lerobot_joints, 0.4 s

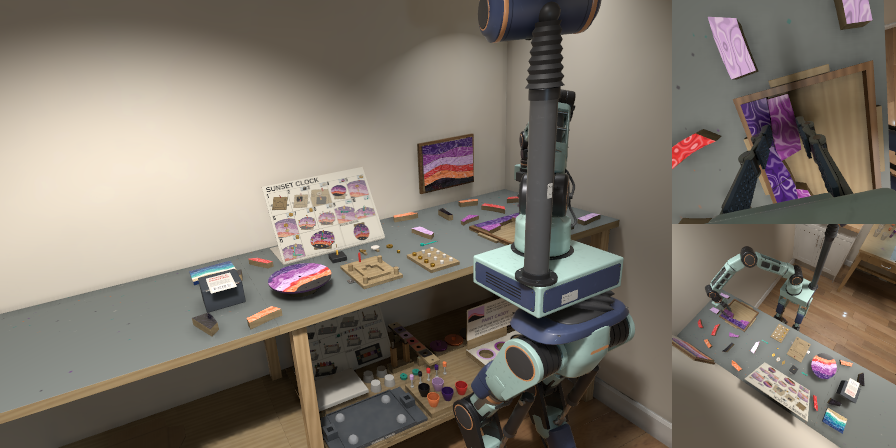R joints 53 54 18 70 -17 58 57, 487 -425 46, 1 0 -100, -100 1 -1, 43. Torso joints 363. Base. Camera -759 875 648, 88 -35 -33, -40 -91 -11
{"j1.pos": 53.2, "j2.pos": 54.4, "j3.pos": 18.4, "j4.pos": 69.6, "j5.pos": -17.5, "j6.pos": 58.1, "j7.pos": 57.5, "grip.pos": 31, "t1.pos": 362.7, "forward.pos": 0.0, "left.pos": 0.0, "turn_left.pos": 0.0}

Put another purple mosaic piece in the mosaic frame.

{"j1.pos": 53.0, "j2.pos": 54.9, "j3.pos": 18.3, "j4.pos": 68.9, "j5.pos": -17.5, "j6.pos": 58.3, "j7.pos": 57.4, "grip.pos": 24, "t1.pos": 362.7, "forward.pos": 0.0, "left.pos": 0.2, "turn_left.pos": 0.0}
